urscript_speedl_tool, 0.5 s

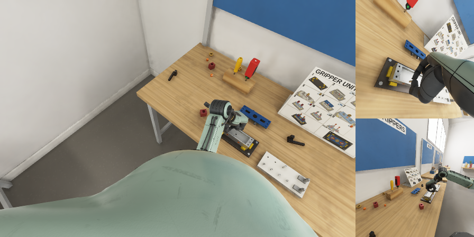R 277 804 406, 6 97 -22, 87 6 50, 0, tips 22 44 129, 26 63 131, 8 54 76, -14 51 67. Base. Camera 887, 0 86 51, 100 0 0

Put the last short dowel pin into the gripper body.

speedl(in_tool([0.088, 0.018, 0.005, 0.00, 0.00, 0.00]), a=5)
rq_move(254)
set_thumb([0.000, 0.000, 0.000])
set_index([0.000, 0.000, 0.000])
set_middle([0.000, 0.000, 0.000])
set_ring([0.000, 0.000, 0.000])
set_base([0.000, 0.000, 0.000])
